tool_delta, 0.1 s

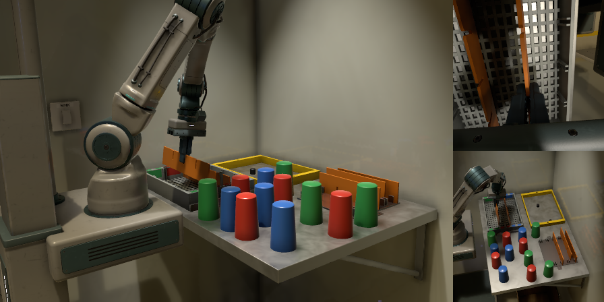R -138 306 1326, -13 99 -5, -82 -14 -56, 4. Base. Camera 413, -1 21 98, 100 3 0

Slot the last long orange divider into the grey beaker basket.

R501497508500500499497 B500500500
